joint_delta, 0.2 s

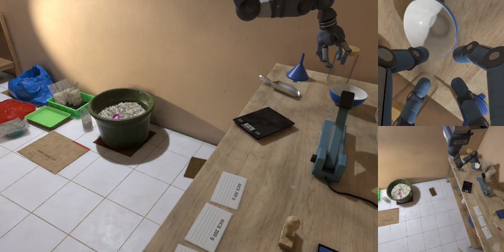R joints -24 23 83 -1 -80 -135, 497 220 998, 41 18 -89, -86 39 -32, 45, tips 0 -30 147, 30 0 147, 0 30 147, -30 0 147. Torso joints 551. Base. Camera 463 -1017 1410, -36 74 -57, 88 46 4

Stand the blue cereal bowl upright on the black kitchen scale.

R501501508498491502501t500500500i500500500m500500500r500500500 T474
